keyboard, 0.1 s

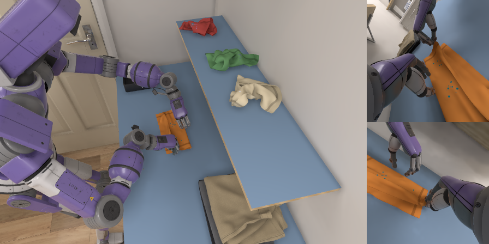R -76 904 610, 20 97 13, 94 -23 25, 0, tips 12 47 123, 21 47 124, 3 48 126, -13 47 122. L -34 898 757, 20 98 5, -27 0 96, 36, tips 15 -21 125, 21 -72 125, 4 -72 125, -13 -73 121. Base. Camera 1700, -2 76 65, 100 3 0

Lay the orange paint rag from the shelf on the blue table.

R> d1 f3 i1 l2
